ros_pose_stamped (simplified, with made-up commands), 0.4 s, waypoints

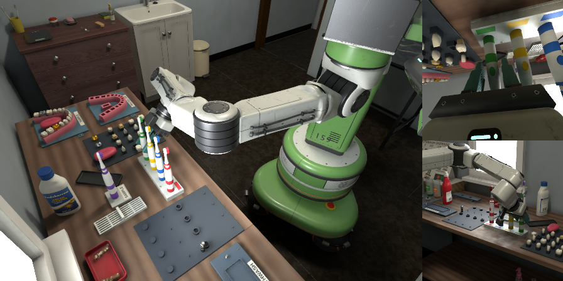R 609 -498 82, 66 -25 -71, 36 93 1, 37. Camera 1027 38 711, -61 -39 -68, -55 84 1
pose: {position: {x: 0.6095, y: -0.4985, z: 0.0825}, orientation: {x: 0.170, y: 0.909, z: -0.067, w: 0.375}}
gripper: {position: 0.0371}

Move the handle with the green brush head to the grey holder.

pose: {position: {x: 0.6097, y: -0.4985, z: 0.0821}, orientation: {x: 0.170, y: 0.909, z: -0.067, w: 0.375}}
gripper: {position: 0.0002}
